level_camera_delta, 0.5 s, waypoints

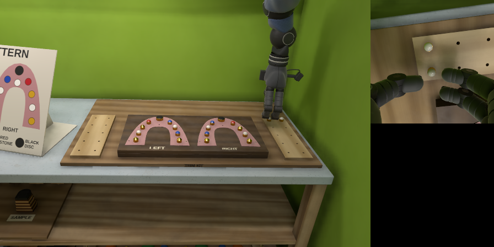R 301 437 912, 0 100 0, -15 0 -99, 25, tips 0 -25 159, 15 23 161, -15 22 160. Base. Camera 484, 2 47 88, 100 -4 0

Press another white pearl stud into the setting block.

R499502500500499499499t500500500i500501500m500499500
